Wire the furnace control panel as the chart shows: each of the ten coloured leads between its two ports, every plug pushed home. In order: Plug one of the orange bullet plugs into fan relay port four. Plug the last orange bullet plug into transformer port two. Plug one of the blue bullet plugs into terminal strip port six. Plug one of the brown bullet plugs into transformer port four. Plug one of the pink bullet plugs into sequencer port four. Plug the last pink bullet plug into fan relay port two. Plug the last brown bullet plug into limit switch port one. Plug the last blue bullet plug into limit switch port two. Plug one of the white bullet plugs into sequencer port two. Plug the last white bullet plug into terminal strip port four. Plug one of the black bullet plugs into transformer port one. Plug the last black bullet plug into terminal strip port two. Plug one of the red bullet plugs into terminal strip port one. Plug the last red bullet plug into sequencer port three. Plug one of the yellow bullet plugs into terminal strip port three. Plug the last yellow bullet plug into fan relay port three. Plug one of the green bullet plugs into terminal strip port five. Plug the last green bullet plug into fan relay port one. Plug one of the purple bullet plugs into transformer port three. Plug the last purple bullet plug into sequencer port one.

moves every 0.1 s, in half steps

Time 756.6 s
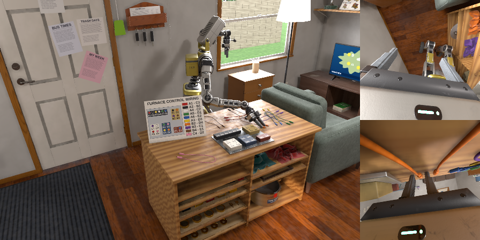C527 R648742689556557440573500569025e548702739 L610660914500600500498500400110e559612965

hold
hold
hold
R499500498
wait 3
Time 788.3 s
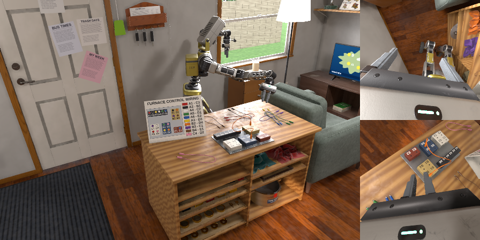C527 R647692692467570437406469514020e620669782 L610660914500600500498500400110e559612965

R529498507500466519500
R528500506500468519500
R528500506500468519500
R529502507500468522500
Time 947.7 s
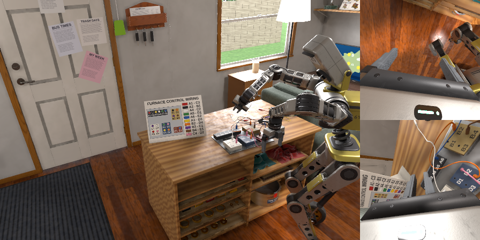C527 R588692660479577561578551463020e652632672 L620705559500600500588500547110e628612498

R509502557497530524500
R509502557497530524500
R509500557497530524500
R509500557498530523500
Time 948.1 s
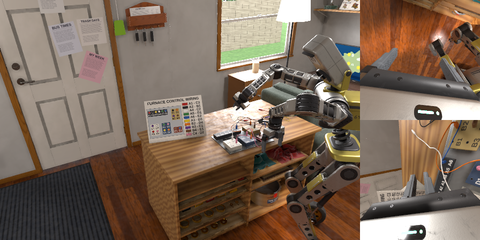C527 R590692671479575563560560448020e656632680 L620705559500600500588500547110e628612498

R509500557498530523500
R507500558497530524500
R507500558497530524500
R509500557497528524500
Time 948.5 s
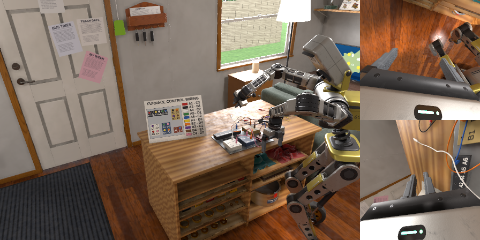C527 R592692685481573566532568434020e660634686 L620705559500600500588500547110e628612498

R509500557497528524500
R508500559498530526500
R508500559498530526500
R509500557498528526500
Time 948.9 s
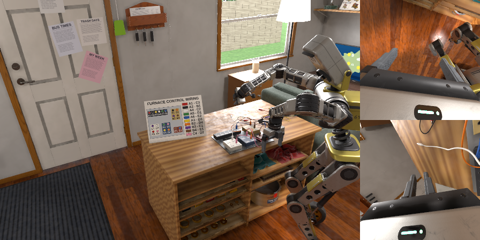C527 R593692698482571568504570428020e665636692 L620705559500600500588500547110e628612498

R509500557498528526500
R508500559498528526500
R508498559499528524500
R509500557499528524500
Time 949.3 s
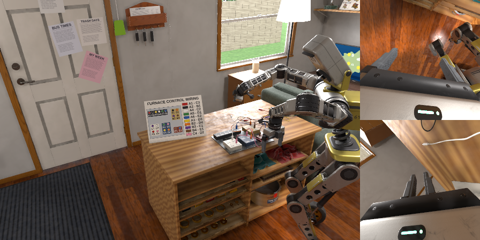C527 R595692710483569571475566429020e670638696 L620705559500600500588500547110e628612498

R509500557499528527500
R508500559499528527500
R508500559499528527500
R510506558499528527500
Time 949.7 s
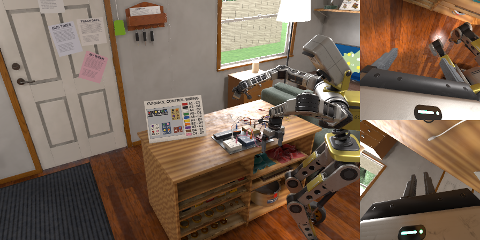C527 R597692723485567573448557437020e673640699 L620705559500600500588500547110e628612498

R509512557500528526500e509506506
R508522552500526526500
R506532546502526528500
R507544539500526529500
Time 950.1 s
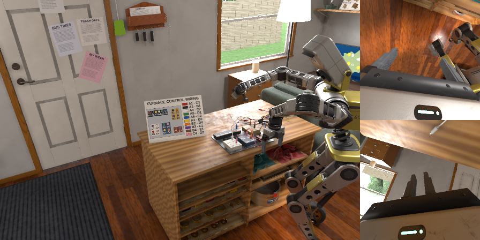C527 R598698734487564576426545450020e675643700 L621705559500600500588500547110e628612498

R503550529499526527500
R503556519500526526500
R501558512502526528538
R501560509503526529500
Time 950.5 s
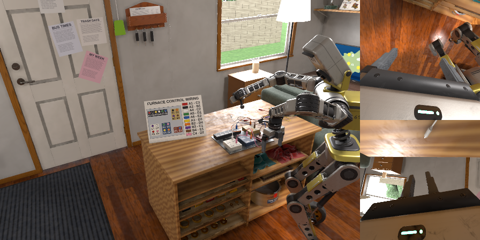C527 R599710738489561578410527466044e673651699 L620705559500600500588500547110e628612498

R501560509501526531500
R501560509500526529500
R500560507502524528500
R501558504502522525500
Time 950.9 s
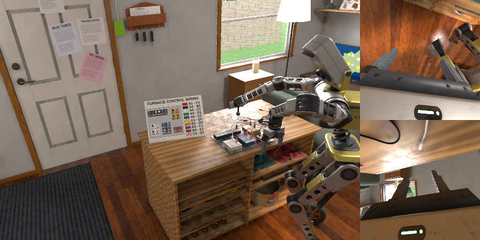C527 R599723740491558581402507484058e670659695 L620705559500600500588500547110e628612498

R501552502502518521500
R501538502501510512500
R500524500
R500512500
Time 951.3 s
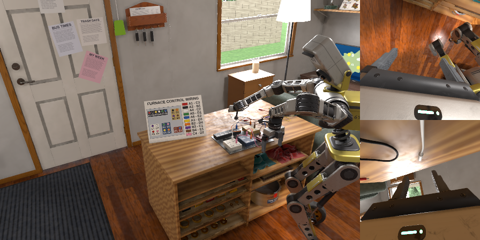C527 R599730740492558581400500491058e667665691 L620705559500600500588500547110e628612498

R500506500
R500502500
hold
hold
R497508502500492500475
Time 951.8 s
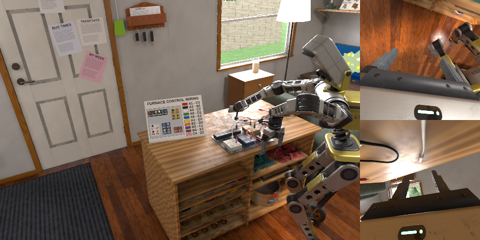C527 R599731740492558581401500490058e667666691 L620705559500600500588500547110e628612498

R493516504500484500500
R492524506500482500500
R492528506500482500500
R491532504500482500500
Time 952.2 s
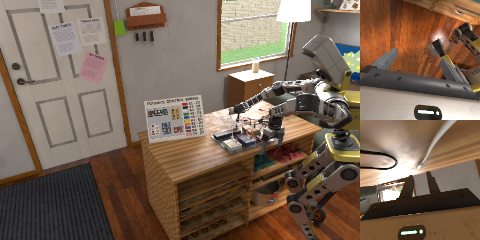C527 R597736741481558580403500477033e669667692 L620705559500600500588500547110e628612498

R492534506500482500500
R494528502500488500500
R498520501500494500500
R500510500
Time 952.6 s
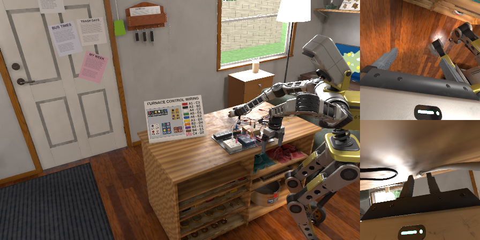C527 R596742742475557578405500470033e670670691 L620705559500600500588500547110e628612498

R500504500
hold
hold
R500502500500500500467
hold
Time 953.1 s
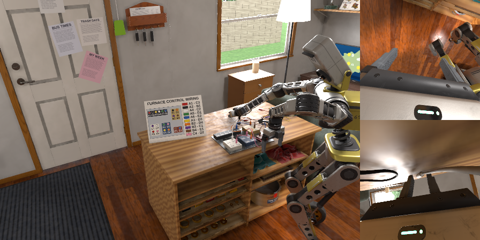C527 R596742742475558578405500469024e670671691 L620705559500600500588500547110e628612498

R500500500
hold
hold
hold
R500472500494504499500
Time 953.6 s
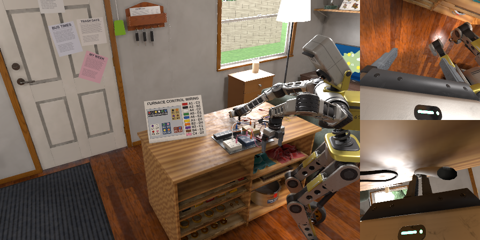C527 R596742742475558578405500469010e670671691 L620705559500600500588500547110e628612498

R501442497489508498500
R499420496481512496500
R498416494474516493500
R497412492468518492500e491444508
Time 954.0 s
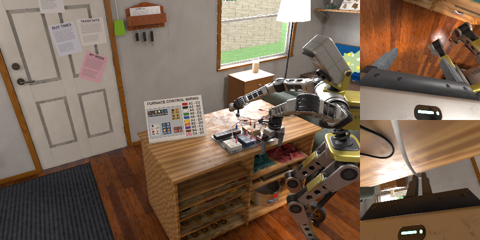C527 R596727741483568571403499478010e671661696 L621705559500600500588500547110e628612498

R496414491468520495500
R498412489469520497500
R496416486469518497500
R494416480469518497500
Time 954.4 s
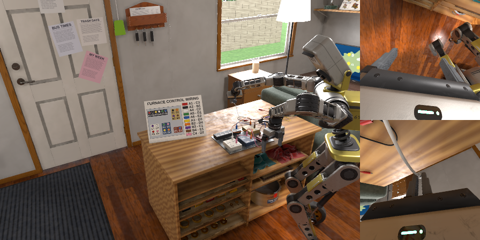C527 R595708739495584554400499492010e668651695 L620705559500600500588500547110e628612498

R493422468467520498500
R496432450468520499500
R496446433469518501500
R494468422469518504500
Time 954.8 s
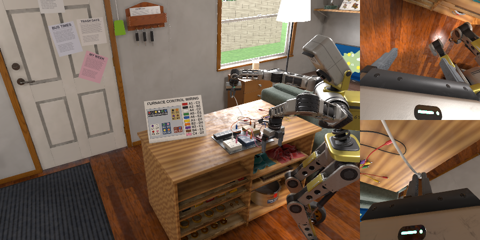C527 R594693728501594533400499506010e663644691 L620705559500600500588500547110e628612498

R490486416469520504500
R484498415469520504500
R480500415467518505500
R478502416468518507500
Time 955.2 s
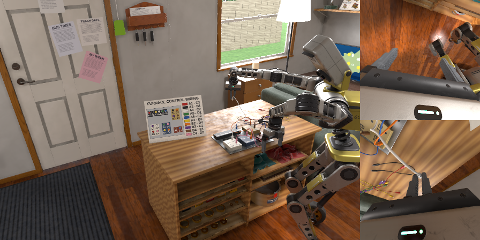C527 R592692712502599513402499519010e661643688 L620705559500600500588500547110e628612498

R475500418469518508500
R471500421469518508500
R468500423469520511500
R470502422470520513500
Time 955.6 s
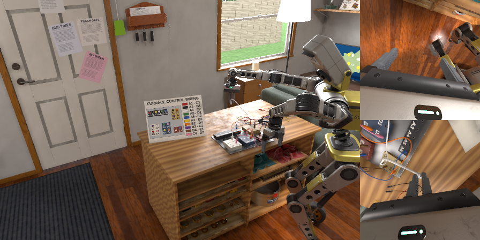C527 R586692695496599490405500532010e659645686 L620705559500600500588500547110e628612498

R475502418470518513500
R478510419471518514500
R480522422471518514500
R485544438471518514500
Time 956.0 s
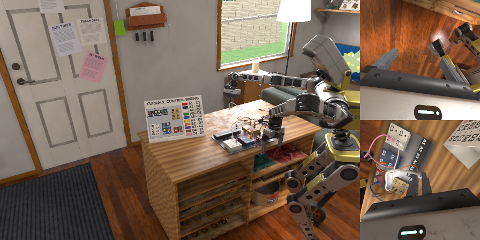C527 R581693677484594471411499546010e662652689 L620705559500600500588500547110e628612498

R489564454472518516500
R494580473475518517500
R497588485478516514500
R499590496487508509500
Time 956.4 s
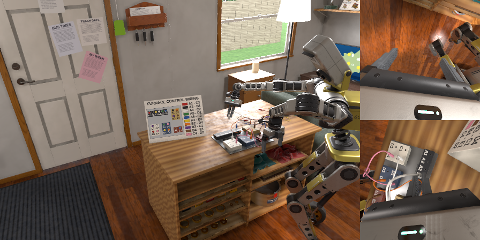C527 R579710668468583455419500558010e669665693 L621705559500600500588500547110e628612498

R499586498
R500566500501500502500
R502546499
R501526502
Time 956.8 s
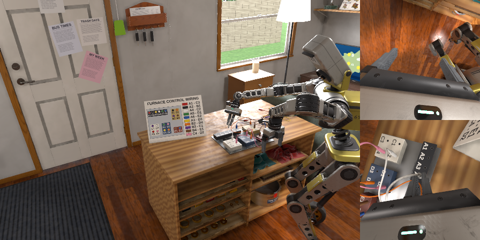C527 R579725667465582454419499559010e670672691 L620705559500600500588500547110e628612498

R500516500
R500508500
hold
hold
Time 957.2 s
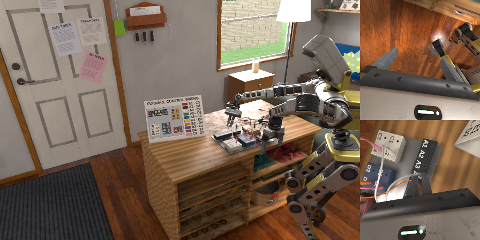C527 R579727667466582454419499559010e670673690 L620705559500600500588500547110e628612498

hold
R500504500
R499510498
R499514498
R500514500
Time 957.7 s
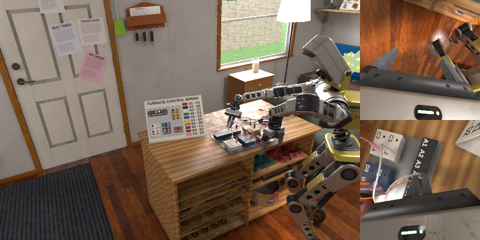C527 R579729667466582454419499559010e669673689 L620705559500600500588500547110e628612498

R500518500
R500522500
R500528500
R500534500
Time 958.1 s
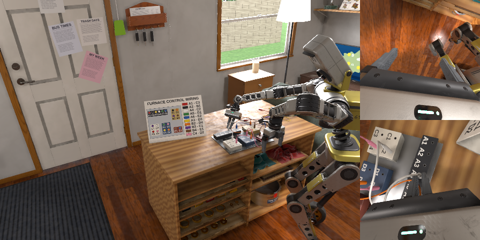C527 R579731667465581453419499559010e669674688 L621705559500600500588500547110e628612498

R500530500
R500524500
R500516500
R500510500
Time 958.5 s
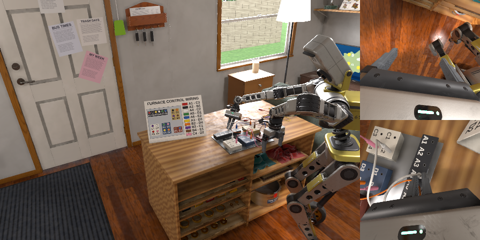C527 R579732667465581453419499559010e669675688 L621705559500600500588500547110e628612498

R500508500
hold
hold
R500502500500500500500
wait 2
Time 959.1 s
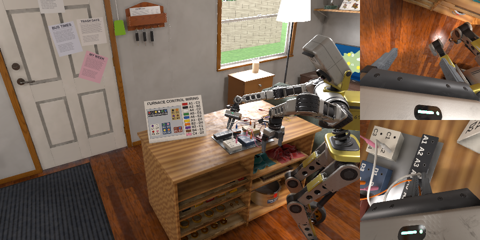C527 R579732667465581453419499559010e669675688 L621705559500600500588500547110e628612498

hold
R500500500
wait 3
R500500500500500500514
R500500500500500500510
hold
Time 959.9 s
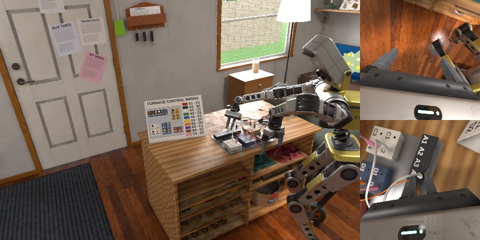C527 R579732667465581453419499559024e669675688 L620705559500600500588500547110e628612498

hold
R501492502
R507462510502500499500
R515430519
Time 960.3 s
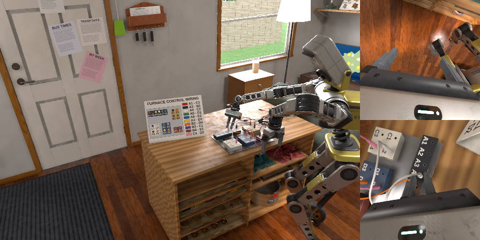C527 R579729668465581453419499559020e670673690 L620705559500600500588500547110e628612498

R518408524
R520402523498502501500
R517414518496502508500
R513432516492504517500
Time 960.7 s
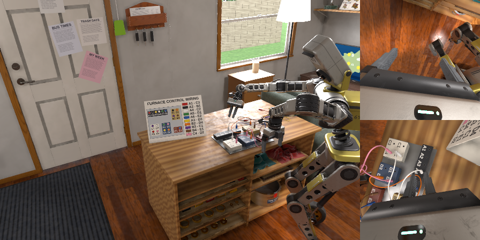C527 R583709673463580453420498560020e676666698 L620705559500600500588500547110e628612498

R510450515488506525500
R509460513485508532500
R509466513484510534500
R509466513486512533500
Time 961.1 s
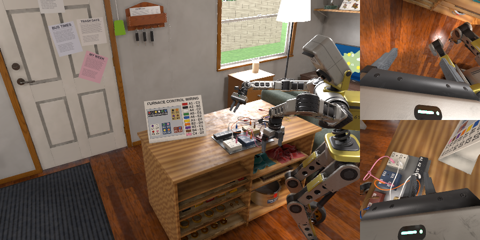C527 R585699676444565449426487566020e688667704 L620705559500600500588500547110e628612498

R515468516487516530500
R520472520487518530500
R527480523488522529500
R527486523490522525500
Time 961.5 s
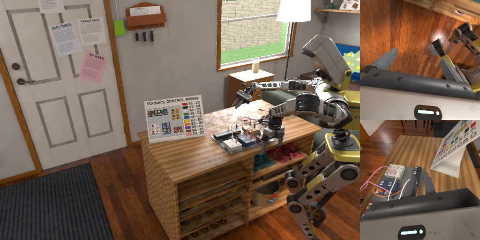C527 R590694680424546453439478577020e703669708 L620705559500600500588500547110e628612498

R517492515496512515500
hold
hold
hold
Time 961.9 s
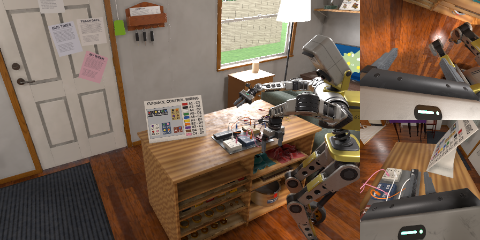C527 R592692682419539456445476580020e708669709 L620705559500600500588500547110e628612498

R515498512495512511500
R530496523492524520500
R536496529492532520500
R532498527494532516500
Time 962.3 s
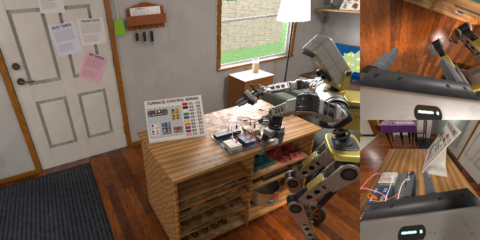C527 R597692686410529468461475588020e718667710 L621705559500600500588500547110e628612498

R529498522494530513500
R528500520495528511500
R528496525496528508500
R532500527495532503500
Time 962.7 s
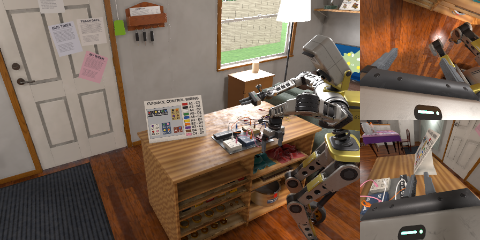C527 R603691691403520487483476596020e723657712 L620705559500600500588500547110e628612498

R537502526496536501500
R538502528496538498500
R537502526496538493500
R535500525495536489500
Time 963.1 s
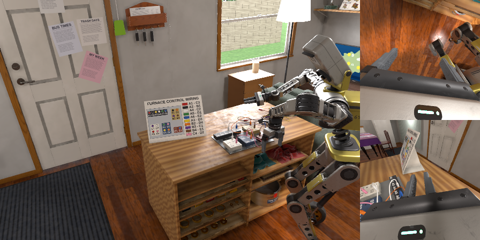C527 R611692697403522514509479597020e727653712 L621705559500600500588500547110e628612498

R536500522496534486500
R537502519496534483500
R537500519494532480500
R538500518493530478500
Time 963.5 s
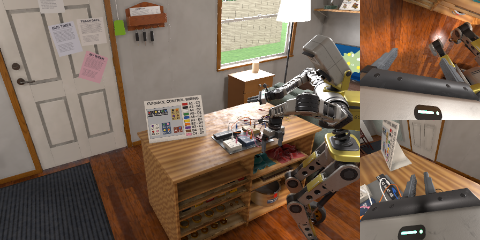C527 R619692702413534536531480593020e729651712 L620705559500600500588500547110e628612498

R539500515493528476500
R537500512492526474500
R535500510491524472500
R537502509490522471500
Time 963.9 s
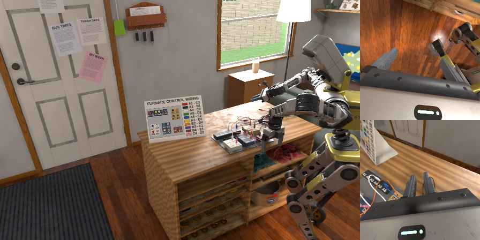C527 R627692705430552549544478587020e728651712 L620705559500600500588500547110e628612498

R539502508489520469500
R538504506488518467500
R537506505488516467500
R535508503487512466500
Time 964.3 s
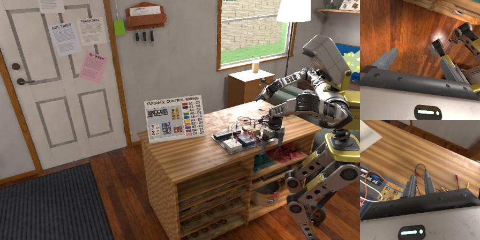C527 R636692706451570552550473582020e725650713 L620705559500600500588500547110e628612498

R536512500485510467500
R535516498485510467500
R532520498485510467500
R527522497482508466500e476498504
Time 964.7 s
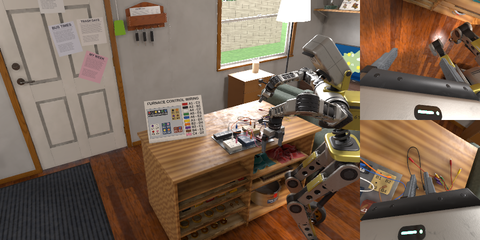C527 R643696706475585546549470582020e721651713 L620705559500600500588500547110e628612498

R523526495481504467500
R522526493481502467500
R519530492481502467500
R514530493481502467500
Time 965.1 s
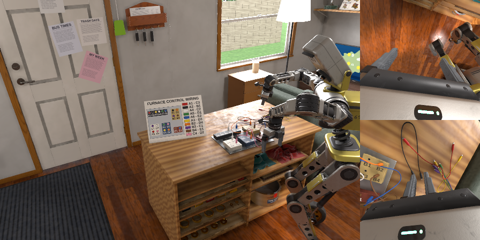C527 R648701705498594534543470585020e716652713 L621705559500600500588500547110e628612498

R513532491479500468500
R511530491478498471500
R509530492478498471500
R510530493477496469500
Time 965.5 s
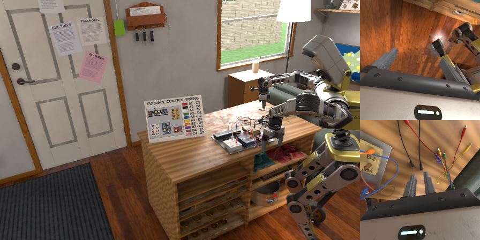C527 R650708703520596519536475590020e709655712 L621705559500600500588500547110e628612498

R508530494476496471500
R507528496475496473500
R505528497473494474538
R503528498473492474500
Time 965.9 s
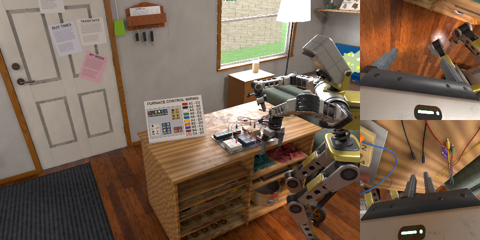C527 R652714702540592502528486595029e701659710 L620705559500600500588500547110e628612498

R504532499475492476500e462508489
R503540501476494478500e461504488
R501546502481496482500e462504487
R500552500e471510488
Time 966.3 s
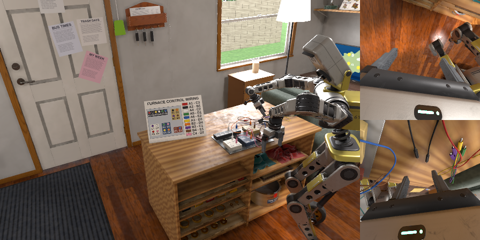C527 R653723702555582488522499597058e692661708 L620705559500600500588500547110e628612498

R498550501e487514492
R500538500e494512494
R500522500
R500510500
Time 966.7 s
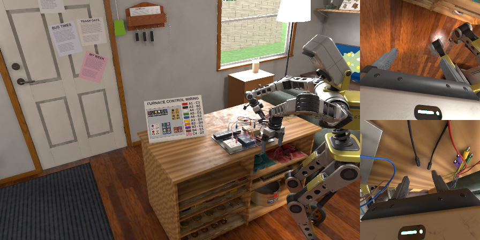C527 R652731702556582488522499598058e690663706 L620705559500600500588500547110e628612498

hold
hold
R503518501496502491467
R506536501494504480500
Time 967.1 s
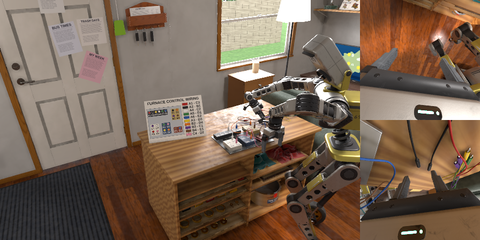C527 R652732702556582488522499598055e689664705 L621705559500600500588500547110e628612499

R506542498495504477500
R506536498495502482500
R504528499498502489500
R502520499499500496500
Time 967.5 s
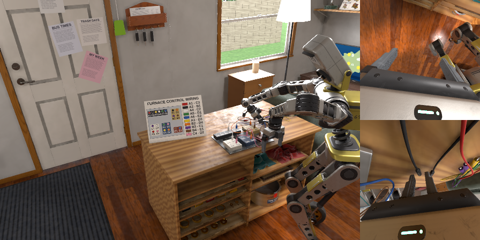C527 R654741702568571483525500597025e681671699 L620705559500600500588500547110e628612499

R500512500
R498506501500500500500
hold
hold
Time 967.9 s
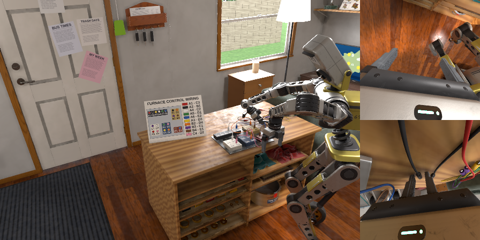C527 R654742702568571482525500597025e680672698 L620705559500600500588500547110e628612499

hold
R500500500500500500475
hold
hold
